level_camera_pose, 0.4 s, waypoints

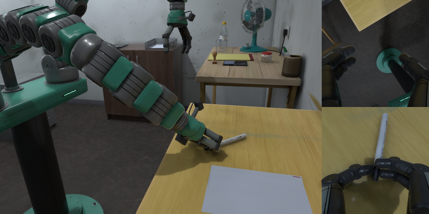R 132 392 648, 64 71 31, 61 -22 -76, 4, tips 0 -11 127, 12 7 126, -12 14 129. L 57 168 1026, -4 98 -19, -74 -16 -66, 83, tips 0 54 146, 12 -46 146, -12 -46 146. Camera 398, -2 37 93, 100 4 0
R533598412564571531561478424004t500500500i500500500m500500500 L514542507496598481426484434083t500500500i500500500m500500500

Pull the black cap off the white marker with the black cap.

R533598412564571531561478424000t500511494i500495499m500487495 L518545499491594468412478458051t500486493i500520485m500520485
